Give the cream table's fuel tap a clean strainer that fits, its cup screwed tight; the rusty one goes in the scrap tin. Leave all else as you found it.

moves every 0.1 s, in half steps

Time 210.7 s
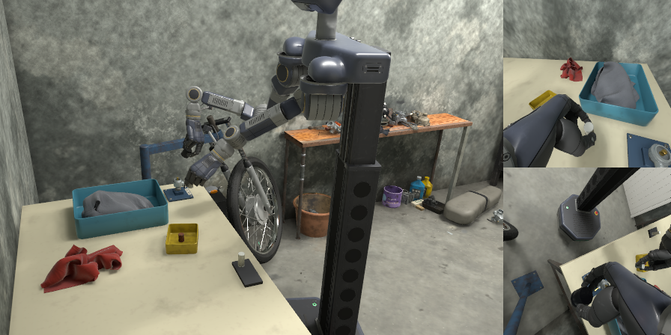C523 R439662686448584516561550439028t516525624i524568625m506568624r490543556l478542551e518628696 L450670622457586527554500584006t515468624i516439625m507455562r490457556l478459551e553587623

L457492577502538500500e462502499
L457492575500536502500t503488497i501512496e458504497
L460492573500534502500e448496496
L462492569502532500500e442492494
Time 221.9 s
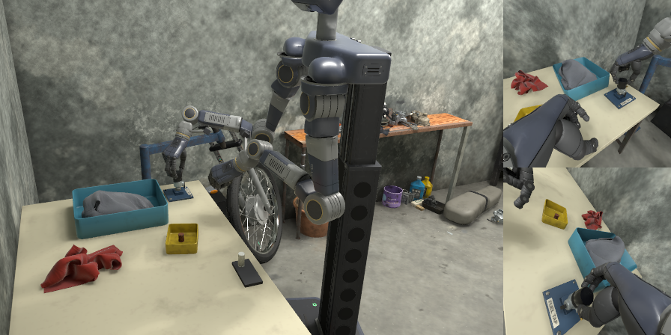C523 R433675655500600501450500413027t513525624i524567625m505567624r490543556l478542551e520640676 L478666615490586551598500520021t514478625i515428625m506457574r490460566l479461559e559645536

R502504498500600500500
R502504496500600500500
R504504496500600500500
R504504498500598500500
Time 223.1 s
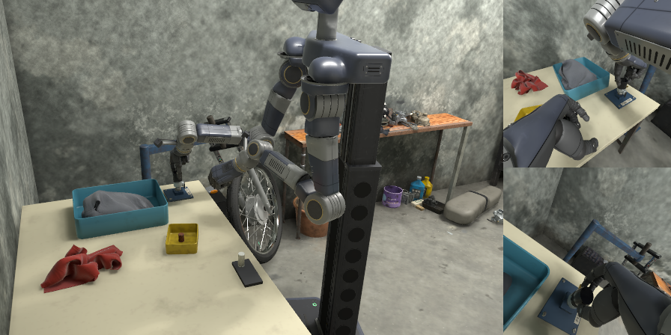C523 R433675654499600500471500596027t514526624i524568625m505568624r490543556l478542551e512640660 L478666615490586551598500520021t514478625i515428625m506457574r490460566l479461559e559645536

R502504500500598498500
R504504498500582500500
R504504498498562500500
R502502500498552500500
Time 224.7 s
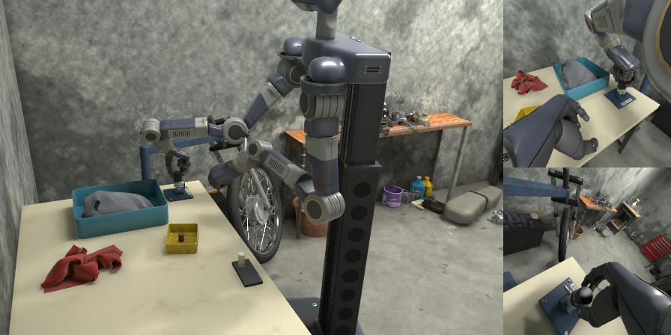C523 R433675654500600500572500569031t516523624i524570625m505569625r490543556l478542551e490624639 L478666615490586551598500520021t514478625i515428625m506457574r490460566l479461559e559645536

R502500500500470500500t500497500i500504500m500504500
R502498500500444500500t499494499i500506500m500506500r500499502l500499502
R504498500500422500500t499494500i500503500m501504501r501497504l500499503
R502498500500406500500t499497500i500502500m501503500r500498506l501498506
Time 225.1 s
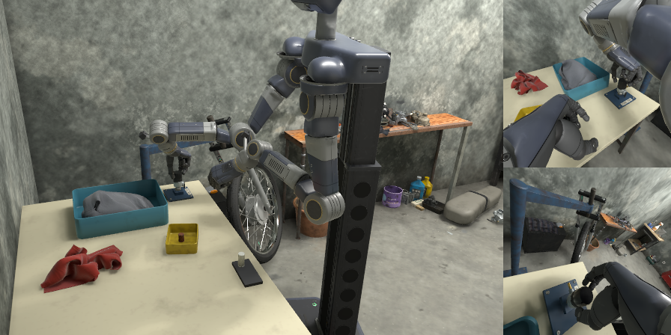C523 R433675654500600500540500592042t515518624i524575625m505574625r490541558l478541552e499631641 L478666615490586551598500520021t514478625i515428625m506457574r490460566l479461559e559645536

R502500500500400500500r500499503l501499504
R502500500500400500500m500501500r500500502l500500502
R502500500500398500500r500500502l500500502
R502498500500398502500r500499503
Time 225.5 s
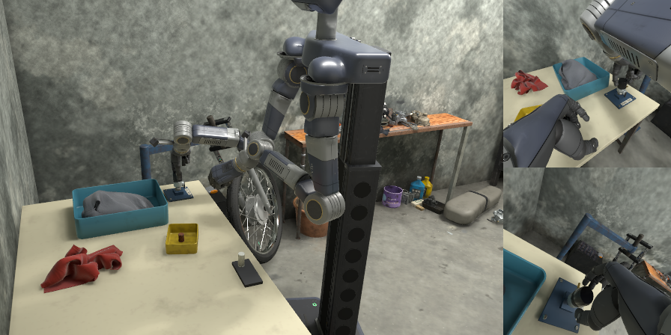C523 R433675654501600500474500597043t515517624i524576625m506576625r490540562l478540556e517642649 L478666615490586551598500520021t514478625i515428625m506457574r490460566l479461559e559645536

R502498500500400502500r500500502
R502498500500400500500r500500502l500500501
R502500500500400500500
R502500502500402502500r500500502
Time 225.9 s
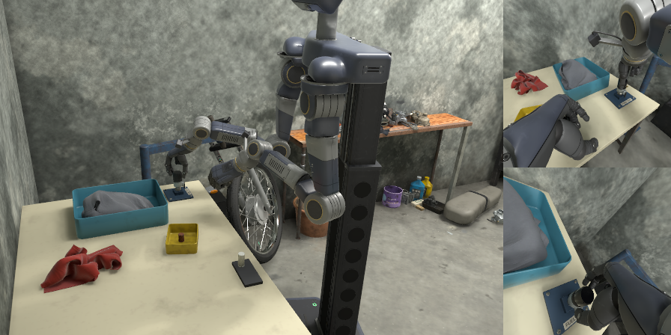C523 R433675654501600500414501550044t515517624i524576625m506576625r490540565l478540558e532645654 L478666615490586551598500520021t514478625i515428625m506457574r490460566l479461559e559645536

R502498502500404502500l501500501e513502524
R502498502500404500500
R502500504500402500500l501499501e469494531
R500500500500400500500
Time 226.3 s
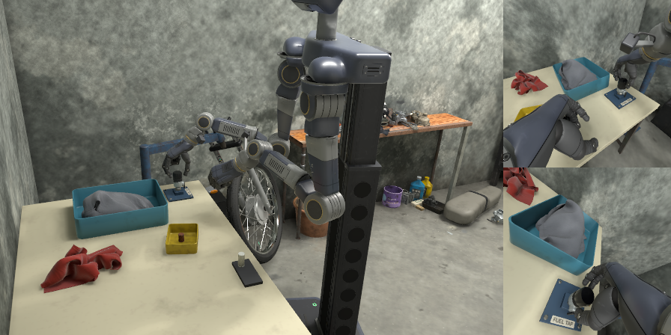C523 R433675654500600500402501479044t515517624i524576625m506576625r490540566l479540559e531645659 L478666615490586551598500520021t514478625i515428625m506457574r490460566l479461559e559645536

R500500500500398500500
R502498500498398500500
R502498500498398500500
R502498500500398500500
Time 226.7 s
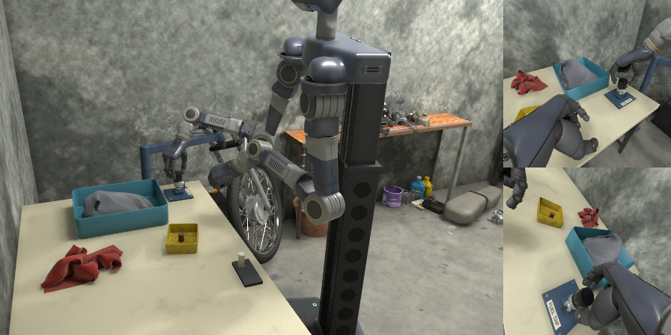C523 R433675654500600500445500416044t515517624i524576625m506576625r490540567l479539560e515640668 L478666615490586551598500520021t514478625i515428625m506457574r490460566l479461559e559645536

R502498500500398500500
R502498500500398500500
R502498500500398500500
R502498498500400500500
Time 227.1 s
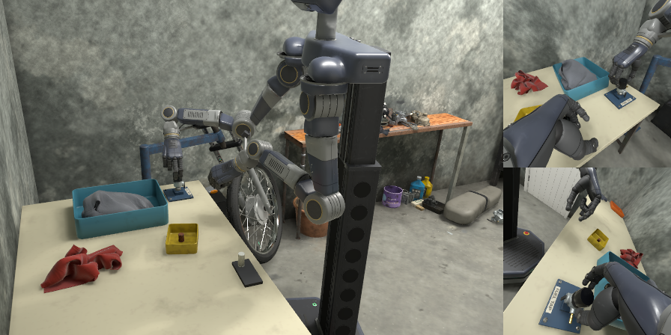C523 R433675655500600500530500405044t515517624i524576625m506576625r490540567l479539560e496627675 L478666615490586551598500520021t514478625i515428625m506457574r490460566l479461559e559645536

R502498498500412500500
R502498500500428500500
R504498500500456500500
hold
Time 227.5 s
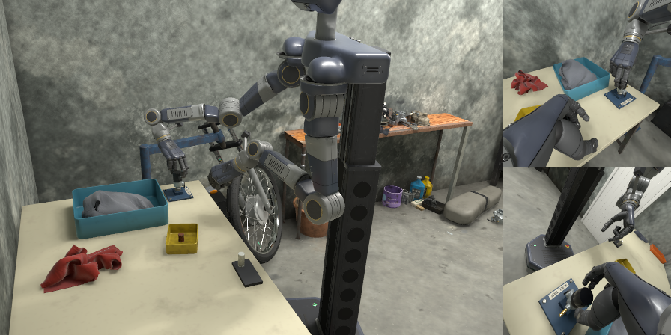C523 R433675654500600500575500434044t515517624i524576625m506576625r490540567l479539560e484616672 L478666615490586551598500520021t514478625i515428625m506457574r490460566l479461559e559645536

hold
hold
Rt500502500i500498500m500498500
Rt500511500i500490500m500490500
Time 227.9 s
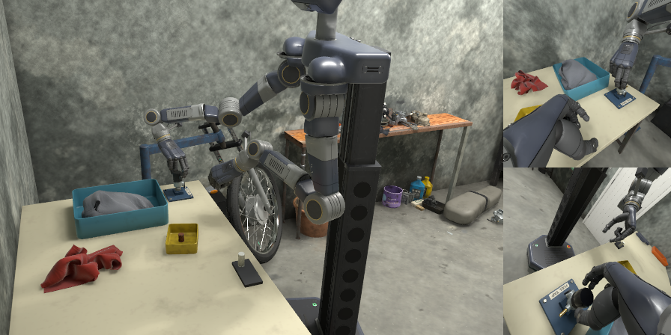C523 R433675655500600500575500434043t515517624i524576625m506576625r490540567l479539560e484616672 L478666615490586551598500520021t514478625i515428625m506457574r490460566l479461559e559645536

R502498498t500512500i500489500m500489500
Rt500506499i499498499m500498499r500500499
Rt501513497i499498499m500498498r500500497l500500498
Rt502524492i498492497m500493496l500500497
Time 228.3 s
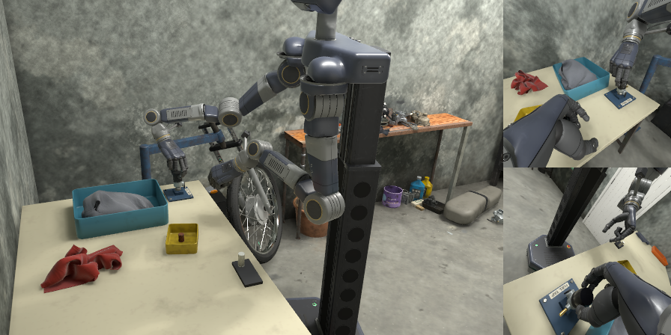C523 R433675655500600500575500434031t515524624i524569625m506569624r490540565l479539559e484616672 L478667615490586551598500520021t514478625i515428625m506457574r490460566l479461559e559645536

Rt503526491i499490497m500490496r500500497
R504498496500522500500t503527491i499487497m500488496r500500497l501501497
R504496496500550500500r500500497
R504498496500574500500r500500497l501501498
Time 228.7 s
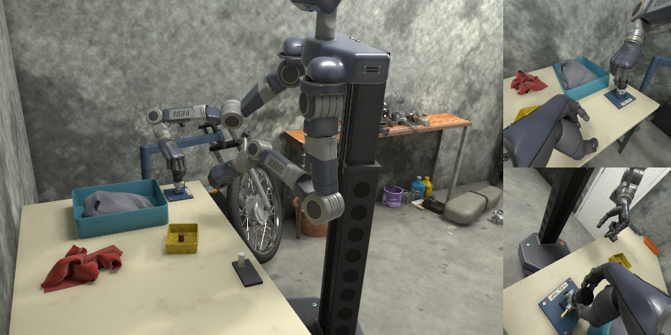C523 R433675655500600500562500422028t515525624i524568625m506568624r490540562l479540555e488619673 L478667615490586551598500520021t514478625i515428625m506457574r490460566l479461559e559645536

R504498496500594500500r500500497l500500498
R504498498500602502500l500500498
R504498498500604502500r500501497l500500498e590566489
R504498496500604500500
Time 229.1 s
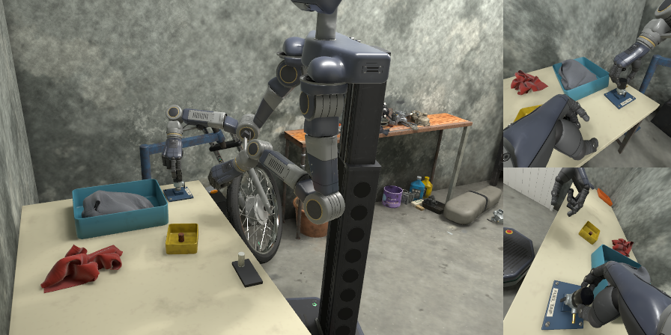C523 R433675655500600500493500400028t514525624i524567625m506568624r490540558l479540553e505634673 L478666615490586550598500520021t514478625i515428625m506457574r490460566l479461559e559645536

R502498496500604500500
R502498498500604500500r499501499l500501499
R502498498500604500500
R502498498500604502500
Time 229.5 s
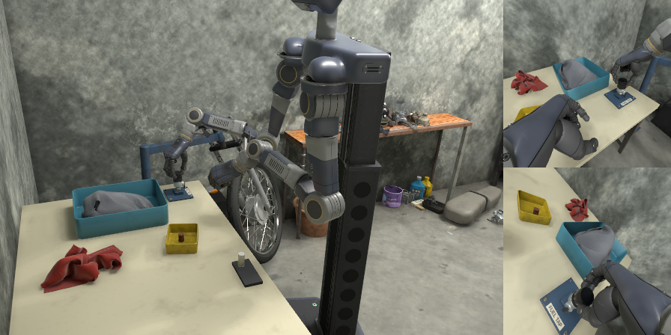C523 R433675655501600500425501434028t514525624i524567625m506568624r490541557l479541552e523643664 L478666615490586551598500520021t514478625i515428625m506457574r490460566l479461559e559645536

R504498498500604502500t505527491r500502499l500501499
R502498498500602500500
R502498498500600500500e523506469
R502498498502600500500e505502464
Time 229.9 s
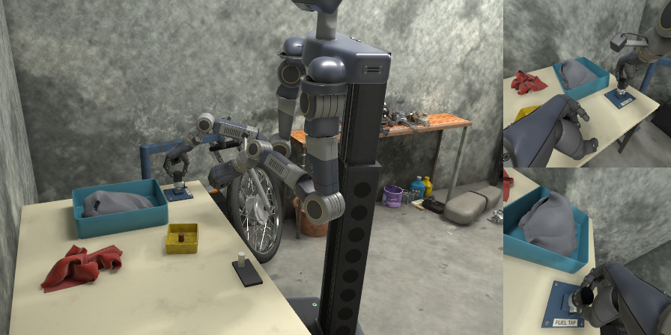C523 R433675655501600499400501505028t514526624i525568625m506569624r490543556l478542551e533646656 L478667615490586551598500520021t514478625i515428625m506457574r490460566l479461559e559645536

R504498498502602500500
R504498498502604500500
R502498500502604500500
R502498500502604500500
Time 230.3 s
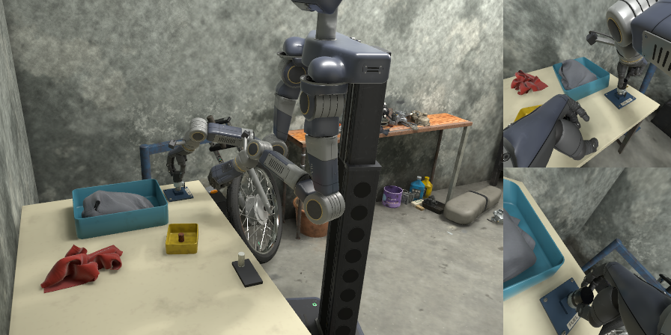C523 R433676654500600500433500574028t515526624i525568625m506569624r490543556l478542551e525644652 L478666615490586551598500520021t514478625i515428625m506457574r490460566l479461559e559645536

R502498500500604500500
R502498500500602500500
R502498500500602500500
R504498500500602500500
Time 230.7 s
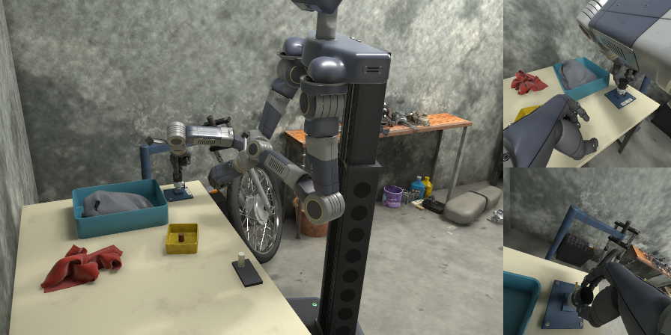C523 R433676654500600500505500600028t516526624i525568625m506569624r490543556l478542551e507637644 L478666615490586551598500520021t514478625i515428625m506457574r490460566l479461559e559645536

R504498500500602500500
R504498500500590498500
R504498500498574500500
R504498500500548500500
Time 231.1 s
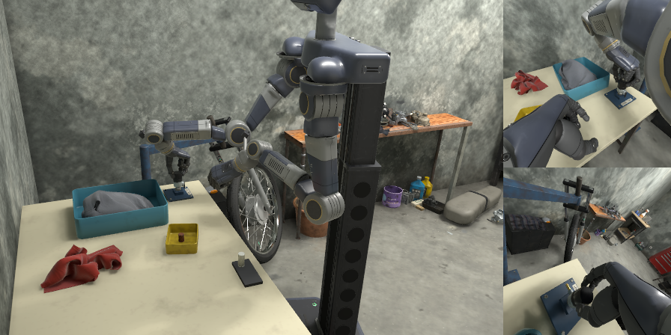C523 R432676654500600500567500574028t516526624i525568625m506568624r490543556l478542551e492625639 L478667615490586551598500520021t514478625i515428625m506457574r490460566l479461559e559645536

hold
hold
Rt501524493m500490497
Rt500511498i499495499m500495499
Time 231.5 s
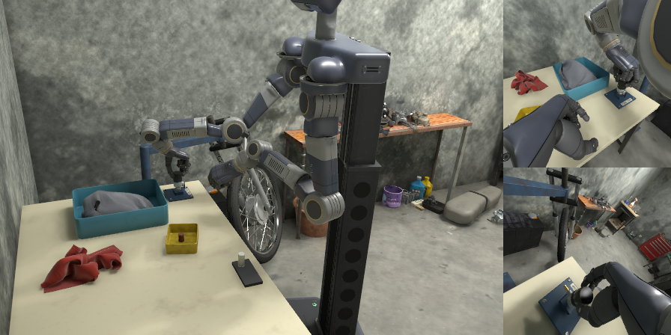C523 R433676654501600500573499568028t516525624i525568625m506568625r490543556l478542551e490623639 L478666615490586551598500520021t514478625i515428625m506457574r490460566l479461559e559645536

R504498500498496502500t500499500i500501500m500501500
R504498500498490502500t500499500i500502500m500502500
R504500500500470500500t500498500i500503500m500503500
R502500500502444500500t499497500i500504500m500504500
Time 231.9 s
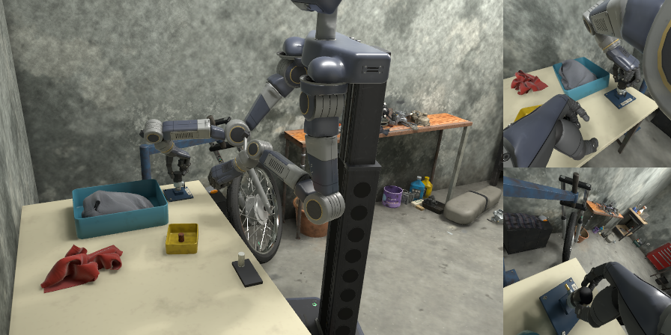C523 R433676654500600500561500579034t517522625i525571625m506571625r490543556l478542551e492625639 L478666615490586551598500520021t514478625i515428625m506457574r490460566l479461559e559645536

R502500500500420500500t499494499i500505500m500505500r500498502l500499501
R502498500500406500500i499504500r500498506l501498505
R502498500500400502500t499497500r500500505l500498504
R502500500500398500500r500499503l501498504
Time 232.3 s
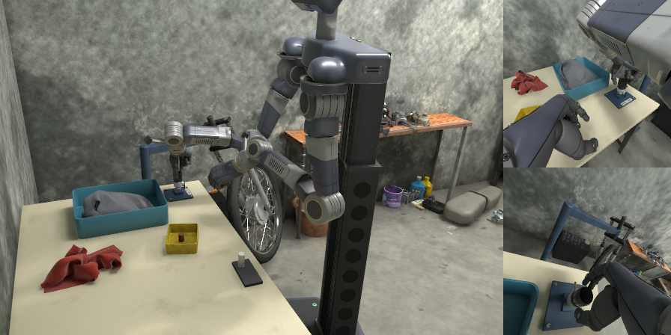C523 R433676654500600500493500600043t516517624i524576625m506575625r490541561l478540555e508637644 L478666615490586551598500520021t514478625i515428625m506457574r490460566l479461559e559645536

R502500500500398500500m500501500r500500502l501498503
R502498500500398500500r500500502l501499503
R502498500500400500500r500500502
R502500500500400502500r500500502
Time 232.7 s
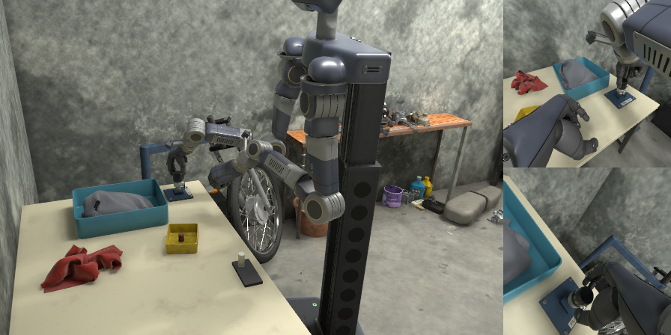C523 R433676654501600500425501566044t516517624i524576625m506576625r490541564l479538558e526644651 L478666615490586551598500520021t514478625i515428625m506457574r490460566l479461559e559645536

R502500500500400502500r500500502l500500501
R502498502500402500500r500500502
R500498502500404500500l500501501e509502522
R500500500500404502500
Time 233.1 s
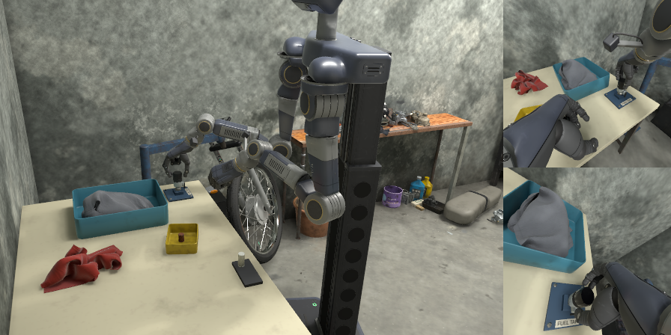C523 R433675654500600500400500497044t515517624i524576625m506576625r490541566l479539559e533646655 L478667615490586551598500520021t514478625i515428625m506457574r490460566l479461559e559645536

R502500502500402500500
R502498500500400500500e451490532 L502498500
R502498502498398500500
R502500502500398500500
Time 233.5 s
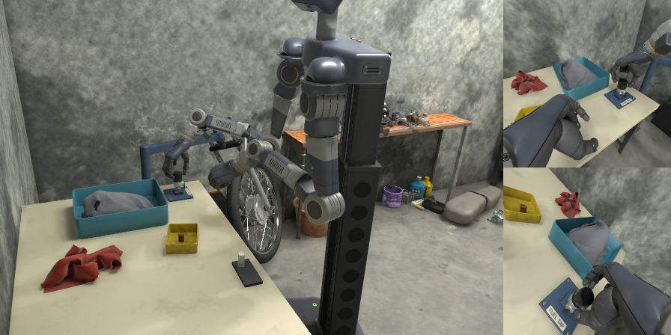C523 R433676655500600500430500429044t515517624i524576625m506576625r490541566l479539559e524644662 L478666615490586551598500520021t514478625i515428625m506457574r490460566l479461559e559645536

R502498498500396500500
R502498498500398500500
R502498500500398500500
R502498500500398498500
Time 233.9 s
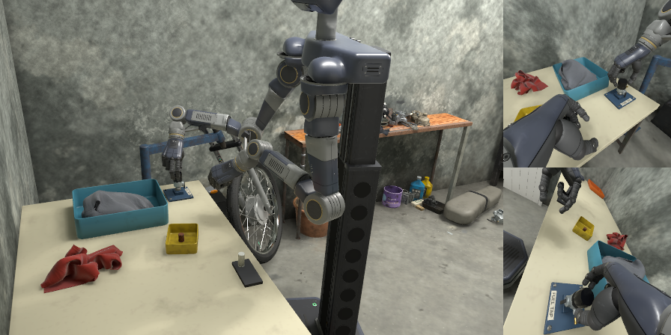C523 R433676654500600500501500400044t515517624i524576625m506576625r490541566l479539559e506635671 L478666615490586551598500520021t514478625i515428625m506457574r490460566l479461559e559645536

R502498500500398500500
R502498500500400500500
R502498498500412500500
R502496498500428500500
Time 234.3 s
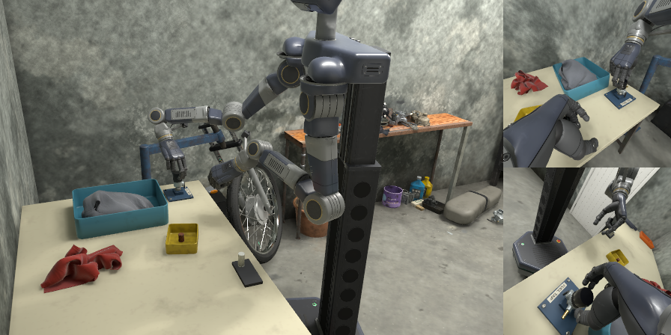C523 R433676654500600500566500425044t515517624i524576625m506576625r490541566l479539559e488620672 L478666615490586551598500520021t514478625i515428625m506457574r490460566l479461559e559645536

R504498498500456500500
hold
hold
R502498500
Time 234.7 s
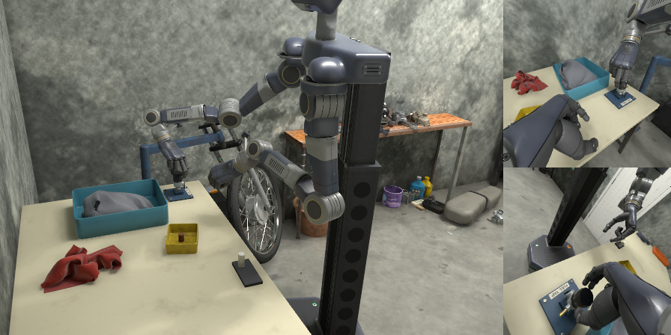C523 R433676654500600500575500434044t515517624i524576625m506576625r490541566l479539559e484617671 L478666615490586551598500520021t514478625i515428625m506457574r490460566l479461559e559645536

hold
hold
Rt500507500i500494500m500494500
Rt500512500i500488500m500489500
Rt500508500i500492500m500492500
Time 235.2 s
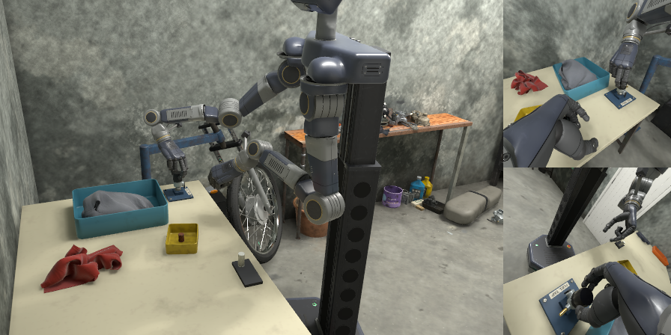C523 R433676655500600500575500434031t515522625i524568626m506569625r490541566l479539559e484616671 L478666615490586551598500520021t514478625i515428625m506457574r490460566l479461559e559645536

Rt500505499i499500500m500500499
Rt501515496i499496498m500498498r500500497l500500498
Rt502525492i498491497m499492497
R504498498500510500500t502526492i499489497m499491497r500500497l501500497
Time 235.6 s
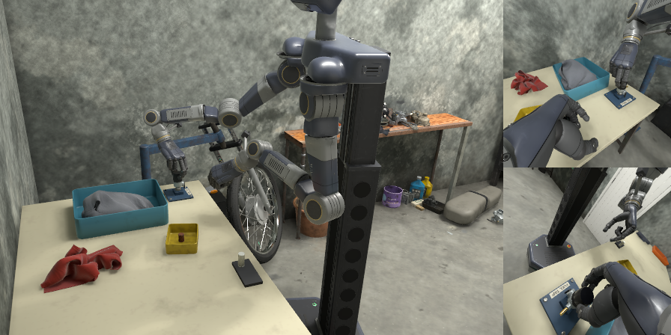C523 R432676655500600500574500433029t515525624i523569625m506569624r490541563l479539557e484616671 L478666615490586551598500520021t514478625i515428625m506457574r490460566l479461559e559645536

R504498496500534500500t503527491i498486496m499488496r500500497
R504498496500562500500m500488496l501501498
R504498496500586500500t503527491r500500497l500500498
R504498496500598500500l500500498
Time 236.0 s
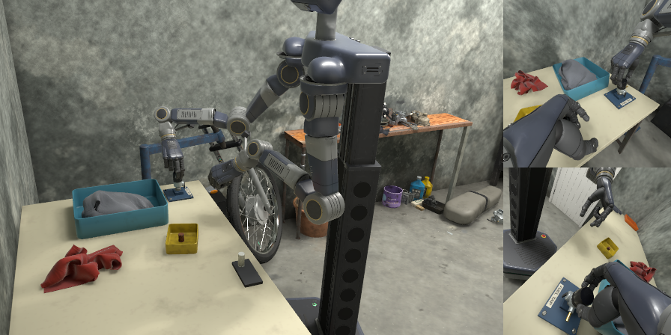C523 R433676655500600501541501409028t515525624i523568625m506568624r490541561l479540555e493625673 L478666615490586551598500520021t514478625i515428625m506457574r490460566l479461559e559645536

R504498498498602502500r500500497l500500498
R504498498500604502500
R502498496500604500500r500501498l500501498
R502498496500604500500
